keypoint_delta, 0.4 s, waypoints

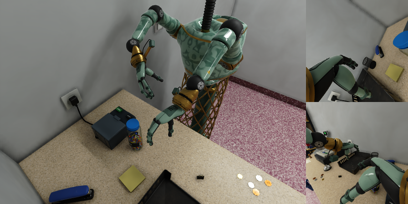R 3 441 520, 72 63 -30, -41 2 -91, 81, tips 13 -10 103, 18 89 104, 3 90 105. L 13 475 312, -15 91 -38, 80 34 50, 72, tips 13 3 104, 17 -81 105, 4 -82 105. Camera 1615, -2 71 71, 100 2 0

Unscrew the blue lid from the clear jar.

R488639501531425432500409450t500500500i500500500 L431500536525497537507537573t500498500i500502500m500503500
